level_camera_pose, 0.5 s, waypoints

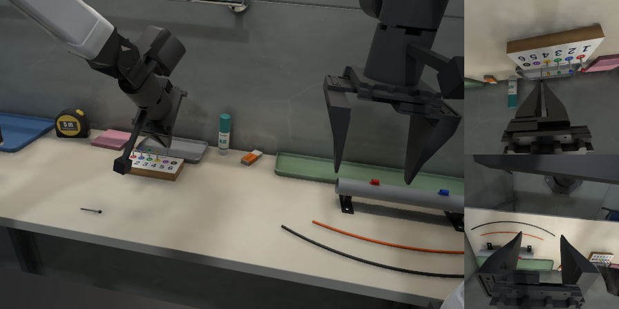R 170 181 313, -2 100 -1, -98 -2 17, 75. L -116 328 617, 19 71 68, -96 0 27, 5. Camera 382, 3 49 87, 100 -7 0
R543545328498600499402498517075 L471582404519571568404500527005

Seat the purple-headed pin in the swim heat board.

L471578403529574561409502541000
